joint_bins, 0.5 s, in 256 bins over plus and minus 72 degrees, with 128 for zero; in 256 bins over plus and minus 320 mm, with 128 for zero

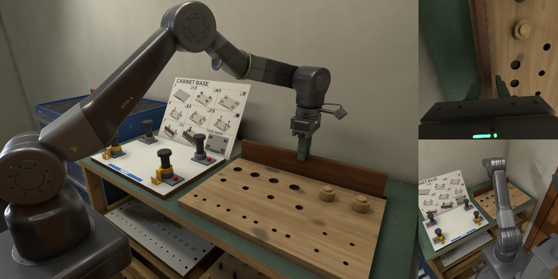R joints 22 62 43 0 75 65, 677 -320 95, 0 0 -100, -100 -5 0, 33. Torso joints 493. Base. Camera -50 -575 443, 69 61 -37, 65 -76 -4

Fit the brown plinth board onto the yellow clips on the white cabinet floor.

128 130 129 128 125 128 0 128 128 128 128
